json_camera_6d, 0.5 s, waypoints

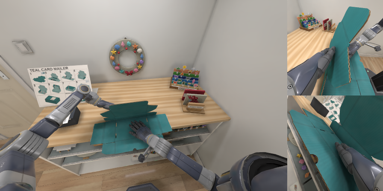R -26 278 666, -17 53 83, -62 -71 32, 30, tips 55 104 74, 27 144 96, 4 154 101, -18 145 97, -40 123 85. L -186 148 615, 24 96 13, -88 27 -40, 30, tips 57 -103 73, 27 -144 97, 4 -153 102, -18 -145 97, -40 -123 85. Base. Camera 1429, 0 -74 -67
{"right": {"position": [-0.026, 0.278, 0.666], "rotation": [-0.764, 0.465, -0.447, -0.623, -0.711, 0.325], "gripper": 0.030, "thumb": [0.055, 0.104, 0.074], "index": [0.027, 0.144, 0.096], "middle": [0.004, 0.154, 0.101], "ring": [-0.018, 0.145, 0.097], "little": [-0.040, 0.123, 0.085]}, "left": {"position": [-0.186, 0.148, 0.615], "rotation": [0.419, 0.017, -0.908, -0.876, 0.272, -0.399], "gripper": 0.030, "thumb": [0.057, -0.103, 0.073], "index": [0.027, -0.144, 0.097], "middle": [0.004, -0.153, 0.102], "ring": [-0.018, -0.145, 0.097], "little": [-0.040, -0.123, 0.085]}, "base": [0.000, 0.000, 0.000]}

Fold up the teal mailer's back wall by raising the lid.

{"right": {"position": [-0.023, 0.284, 0.669], "rotation": [-0.763, 0.469, -0.445, -0.631, -0.689, 0.355], "gripper": 0.015, "thumb": [0.055, 0.104, 0.075], "index": [0.027, 0.138, 0.102], "middle": [0.004, 0.146, 0.109], "ring": [-0.018, 0.145, 0.098], "little": [-0.040, 0.124, 0.084]}, "left": {"position": [-0.165, 0.199, 0.605], "rotation": [0.517, -0.080, -0.852, -0.809, 0.279, -0.517], "gripper": 0.031, "thumb": [0.056, -0.103, 0.074], "index": [0.027, -0.143, 0.098], "middle": [0.004, -0.153, 0.102], "ring": [-0.018, -0.145, 0.097], "little": [-0.040, -0.123, 0.085]}, "base": [0.000, 0.000, 0.000]}
